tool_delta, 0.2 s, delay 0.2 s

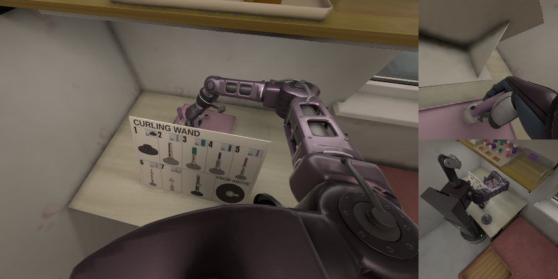R -63 516 368, 0 100 0, -91 0 -40, 18, tips 13 23 104, 18 54 105, 3 53 105, -11 48 102, -23 50 92. Base. Camera 1356, 0 87 50, 100 0 0

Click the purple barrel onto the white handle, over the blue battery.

R495486455498500503485t502518494i500490497m500494498r500500500l500500500 B500500500
